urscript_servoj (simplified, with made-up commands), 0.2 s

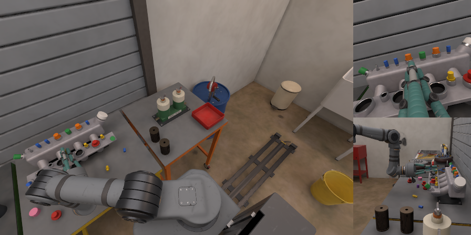R joints -55 10 92 96 90 -125 20, 649 334 1004, 100 0 9, -4 -87 50, 15. Torso joints 880. Base. Camera 2 122 1710, 52 -40 -76, -61 -79 0
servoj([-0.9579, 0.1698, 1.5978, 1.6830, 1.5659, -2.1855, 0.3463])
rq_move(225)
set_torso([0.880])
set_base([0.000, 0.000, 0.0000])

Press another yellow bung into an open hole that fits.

servoj([-0.9559, 0.1681, 1.6092, 1.6760, 1.5607, -2.1807, 0.3477])
rq_move(255)
set_base([0.000, 0.000, 0.0005])
